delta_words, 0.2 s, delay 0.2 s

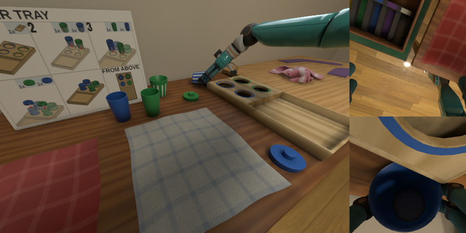R 147 220 594, -57 78 25, -41 0 -91, 63, tips 0 -43 145, 12 38 147, -12 37 147. L -418 42 -178, 0 100 0, 71 0 71, 126, tips 0 75 145, 12 -74 147, -12 -74 147. Base. Head -45 38. Camera 260, 0 62 79, 100 0 0

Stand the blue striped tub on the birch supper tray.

R left 1 up 30 away 2 close 15t500521497i500483498m500484498 L right 0
